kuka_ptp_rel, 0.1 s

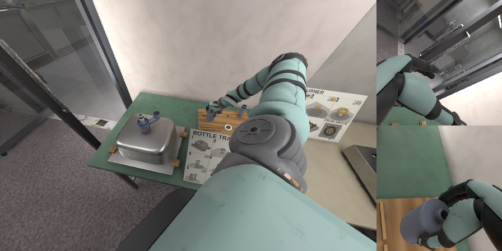R joints 53 95 -109 85 -99 -7 -147, 358 -602 120, 0 -1 -100, 99 -14 0, 52, tips 13 7 105, 18 72 105, 3 72 105. L joints 15 33 -6 131 47 -54 131, 480 148 432, 43 -90 10, -88 -39 27, 81, tips 13 10 103, 18 -89 104, 3 -89 105. Torso joints 324. Base. Head -46 49. Camera 72 -58 708, 42 -47 -78, -72 -70 4

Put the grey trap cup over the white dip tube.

R: PTP_REL {A1 0.70, A2 1.25, A3 0.46, A4 1.39, A5 -0.02, A6 1.44, A7 -0.84}
R: GRIP(37.2)
L: PTP_REL {A1 -0.05, A2 0.04, A3 0.04, A4 0.03, A5 0.04, A6 0.04, A7 -0.02}
